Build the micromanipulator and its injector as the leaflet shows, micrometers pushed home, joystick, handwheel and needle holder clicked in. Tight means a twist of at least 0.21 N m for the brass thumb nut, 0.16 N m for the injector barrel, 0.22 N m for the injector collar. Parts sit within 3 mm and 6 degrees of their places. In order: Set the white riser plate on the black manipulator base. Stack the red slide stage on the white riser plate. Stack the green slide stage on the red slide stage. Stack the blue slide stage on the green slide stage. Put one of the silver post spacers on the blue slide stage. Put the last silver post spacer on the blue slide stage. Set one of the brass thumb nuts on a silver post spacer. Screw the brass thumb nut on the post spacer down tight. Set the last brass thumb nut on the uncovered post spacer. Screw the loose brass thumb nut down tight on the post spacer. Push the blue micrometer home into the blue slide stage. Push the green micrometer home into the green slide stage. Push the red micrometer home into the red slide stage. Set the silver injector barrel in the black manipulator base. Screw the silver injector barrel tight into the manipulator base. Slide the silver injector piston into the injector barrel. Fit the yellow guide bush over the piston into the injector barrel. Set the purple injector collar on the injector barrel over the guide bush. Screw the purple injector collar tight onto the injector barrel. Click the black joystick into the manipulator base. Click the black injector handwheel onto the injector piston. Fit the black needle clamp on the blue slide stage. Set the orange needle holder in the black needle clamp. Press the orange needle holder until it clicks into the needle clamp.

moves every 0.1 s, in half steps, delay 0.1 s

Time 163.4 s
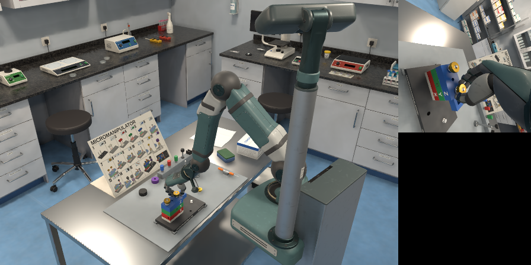C529 R473742558506595529402500519019t516530624i524563625m506564625e519606528

R500500500496506500500i498489496m500487495
R501498503488514503500
R500498504483522504500
R500498504482524506500i498490497
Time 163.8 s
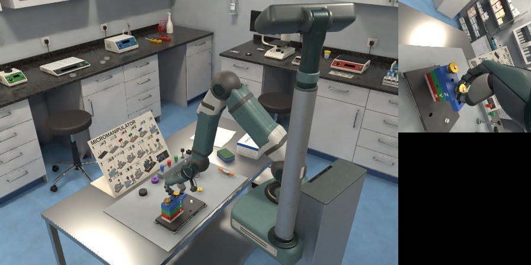C529 R473742558506597522404500528018t515530624i524562625m507564625e520605528

R502498505482526506500t503526490i498489496m499486494
R502498505482526507500t505529489i498488496m498484493
R502498505483526508500t506532487i498486495m498482492
R504498506483526508500i498487495
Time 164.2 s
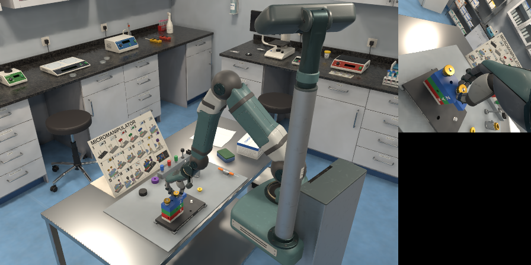C529 R473742558504600509411500545018t512530624i524560624m506564625e521605529

R504498506483526508500t509532486
R504498506485528511500
R505498504485528511500
R505498504486526512500
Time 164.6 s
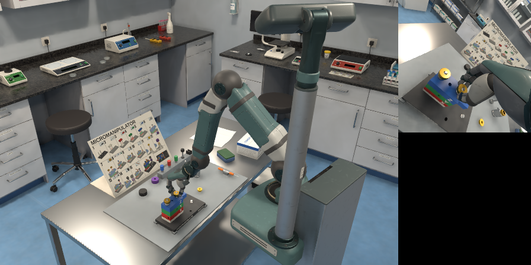C529 R473742558497600496422500563016t510531623i525560625m506564625e521605530

R504498506486526512500t512530487
R504498506486526512500
R504498506486526513500t514530487i496487495
R505498504487526514500
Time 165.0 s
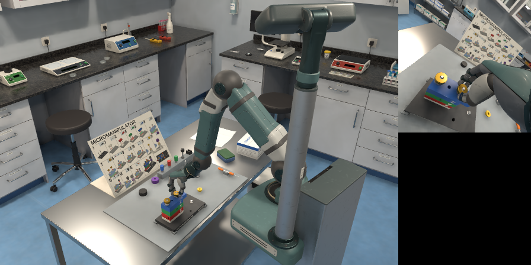C529 R473742558488599489433500574016t509531623i525561625m506564625e521606531

R505500504487526514500
R505500504487526516500t515531487i496486494m499481492
R507500505489526517500
R507500505489524517500t516531487
